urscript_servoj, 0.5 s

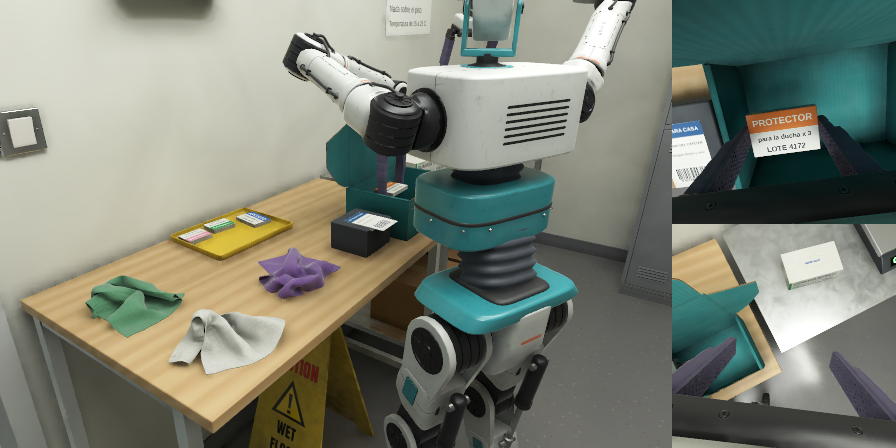R joints -11 136 37 102 124 -82 45, 448 -301 400, 34 -6 -94, -17 -99 0, 128. L joints 110 7 -112 98 108 -70 109, 394 -19 114, 0 0 -100, 43 -90 0, 89. Torso joints 398. Base. Camera -642 752 536, 80 -46 -38, -50 -87 -1
servoj([-0.1920, 2.3786, 0.6506, 1.7865, 2.1716, -1.4225, 0.7886]) # right
rq_move(0) # right
servoj([1.9228, 0.1204, -1.9478, 1.7063, 1.8907, -1.2159, 1.9017]) # left
rq_move(79) # left
set_torso([0.398])
set_base([0.000, 0.000, 0.0000])

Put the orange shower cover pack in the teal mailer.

servoj([-0.1923, 2.3772, 0.6496, 1.7893, 2.1701, -1.4205, 0.7899]) # right
servoj([1.8062, 0.0883, -2.0512, 1.6784, 1.7771, -1.1039, 1.9241]) # left
rq_move(83) # left
set_torso([0.399])
